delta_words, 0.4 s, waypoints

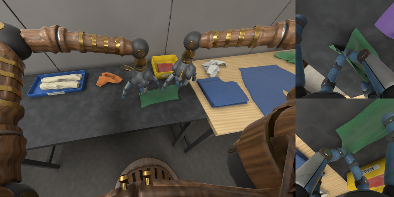R 202 549 510, 0 100 0, -37 0 93, 0, tips 0 -8 179, 116 0 177, 1 10 179, -115 0 177. L -36 551 453, 0 100 0, -37 0 93, 0, tips 0 9 180, 116 0 177, 0 -10 180, -115 0 177. Base. Head -10 54. Camera 650, 0 81 58, 100 0 0

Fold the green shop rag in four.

R left 4 up 31 away 19 tipaway 0t500513492i501500500m499482489r500500500 L left 5 up 31 away 17 tipaway 0t500485491i500500500m500520487r500500500 B500500500
